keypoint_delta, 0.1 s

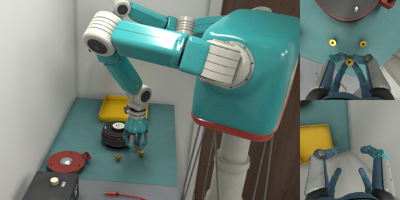R -180 502 1479, -41 91 8, -55 -32 77, 70, tips 0 -42 124, 41 0 123, 0 42 123, -42 0 123. L -3 729 1108, 1 100 0, 33 0 94, 16, tips 0 14 123, 16 0 123, 0 -15 123, -14 0 122. Base. Camera 801, 3 44 90, 100 -7 0

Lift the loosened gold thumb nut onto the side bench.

R500500500497498504502501497i500500499m500500499r500500499 L502517494504499481498499518t500491495i487501493m501514493r512501494 B500500500
